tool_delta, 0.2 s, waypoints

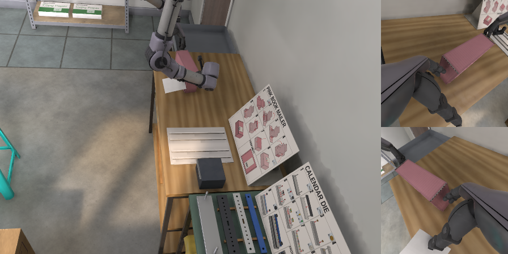R 153 1102 1343, -70 69 20, 62 44 65, 95, tips 16 -7 123, 25 101 125, 5 106 125, -11 40 66, -27 38 59. L 48 1101 1643, -42 69 -59, -89 -44 12, 96, tips 15 12 123, 26 -102 125, 5 -106 125, -16 -107 122, -40 -101 104. Base. Camera 2039, 10 73 67, 99 -14 0

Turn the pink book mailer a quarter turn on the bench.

R499499499500500500501t500500500i501505499m500499500r500500499l500500500 L498501499500500500500i500497500m500500499r500500500l499499500 B500500500
